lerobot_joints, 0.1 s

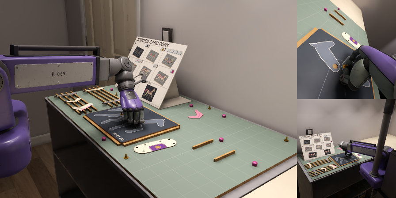R joints -28 82 35 -32 -101 118, 513 133 17, 0 0 -100, -2 -100 0, 0, tips 18 35 104, 19 58 104, 7 33 73, -8 29 67, -17 31 60. Torso joints 697. Base. Camera 172 -757 452, 38 86 -33, 91 -40 0
{"j1.pos": -28.4, "j2.pos": 82.3, "j3.pos": 35.3, "j4.pos": -32.2, "j5.pos": -100.6, "j6.pos": 118.5, "grip.pos": 0, "thumb_x.pos": 17.6, "thumb_y.pos": 35.5, "thumb_z.pos": 104.3, "index_x.pos": 19.0, "index_y.pos": 58.1, "index_z.pos": 103.9, "middle_x.pos": 6.7, "middle_y.pos": 33.0, "middle_z.pos": 73.0, "ring_x.pos": -7.5, "ring_y.pos": 29.2, "ring_z.pos": 67.2, "little_x.pos": -17.3, "little_y.pos": 31.3, "little_z.pos": 59.6, "t1.pos": 697.5, "forward.pos": 0.0, "left.pos": 0.0, "turn_left.pos": 0.0}

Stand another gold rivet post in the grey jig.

{"j1.pos": -28.4, "j2.pos": 82.3, "j3.pos": 35.3, "j4.pos": -32.2, "j5.pos": -100.6, "j6.pos": 118.4, "grip.pos": 0, "thumb_x.pos": 17.6, "thumb_y.pos": 32.5, "thumb_z.pos": 104.3, "index_x.pos": 18.0, "index_y.pos": 62.1, "index_z.pos": 104.9, "middle_x.pos": 6.7, "middle_y.pos": 33.0, "middle_z.pos": 77.0, "ring_x.pos": -7.5, "ring_y.pos": 29.1, "ring_z.pos": 70.2, "little_x.pos": -17.2, "little_y.pos": 31.3, "little_z.pos": 62.6, "t1.pos": 697.5, "forward.pos": 0.3, "left.pos": -0.2, "turn_left.pos": 0.0}
